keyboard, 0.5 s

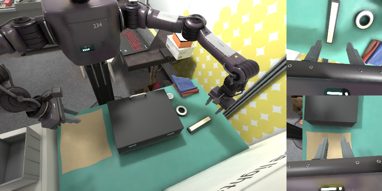R -233 503 245, 45 86 22, 44 0 -90, 28. L 415 641 387, 0 100 0, -56 0 83, 57. Base. Camera 848, 5 82 58, 100 -6 0

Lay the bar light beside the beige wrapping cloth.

R> a2 r1 L> d3 r1 s8 e4 z5
